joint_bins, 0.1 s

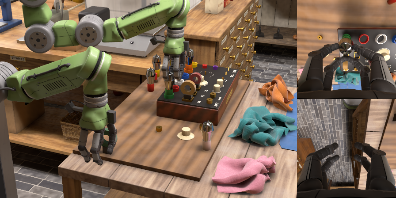R joints -2 -16 91 39 118 150 30, 504 -179 152, 0 0 -100, 0 100 0, 40, tips 18 -28 146, 18 28 146, -18 28 146, -18 -28 146. L joints 21 2 82 29 62 -150 -48, 524 362 171, 0 -1 -100, -1 100 -1, 31, tips 18 21 145, 18 -25 146, -18 -3 146, -18 6 145. Torso joints 750. Base. Camera 1036 -1121 821, -34 84 -43, 92 38 0

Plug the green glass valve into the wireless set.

128 129 127 128 128 128 128 81 128 128 128 128 128 128 128 128 128 128 128 128 128 129 127 128 128 128 128 64 128 128 128 128 127 128 128 127 128 128 129 128 128 128 128 128
